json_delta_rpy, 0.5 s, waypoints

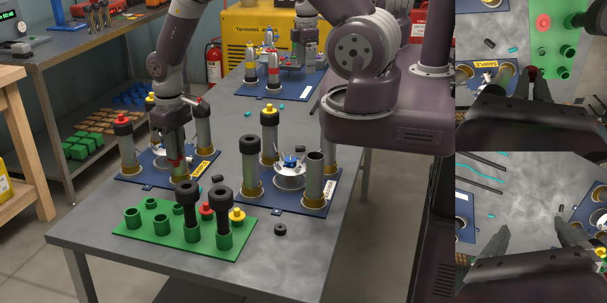R 287 -375 231, 0 0 -100, -49 87 0, 92. L 489 127 160, 2 1 -100, 23 97 1, 14. Base. Camera -17 951 681, 36 -80 -48, -93 -37 -6

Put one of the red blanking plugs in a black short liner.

{"right": {"position": {"x": -0.3, "y": -0.2, "z": 0.1}, "rotation": {"roll": 0.0, "pitch": -0.1, "yaw": 0.0}}, "left": {"position": {"x": -162.5, "y": -89.7, "z": 84.3}, "rotation": {"roll": -0.1, "pitch": 0.7, "yaw": 0.0}, "grip": 0.09}}
